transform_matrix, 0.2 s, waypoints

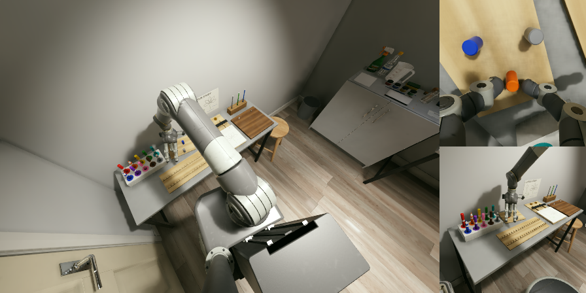R 650 202 799, -5 2 -100, -94 35 6, 23, tips 0 -24 175, 30 125 157, 0 22 178, -30 124 157. Base. Camera 3 129 1703, 48 -21 -85, -40 -92 0
matrix: -0.351 -0.935 -0.051 0.650 -0.936 0.350 0.023 0.202 -0.003 0.056 -0.998 0.799; gripper: 0.023; thumb: 0.000 -0.024 0.175; index: 0.030 0.125 0.157; middle: 0.000 0.022 0.178; ring: -0.030 0.124 0.157
base: 0.000 0.000 0.000

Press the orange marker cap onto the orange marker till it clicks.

matrix: -0.351 -0.935 -0.048 0.650 -0.936 0.350 0.024 0.203 -0.006 0.053 -0.999 0.798; gripper: 0.016; thumb: 0.000 -0.021 0.175; index: 0.030 0.124 0.157; middle: 0.000 0.018 0.178; ring: -0.030 0.125 0.157
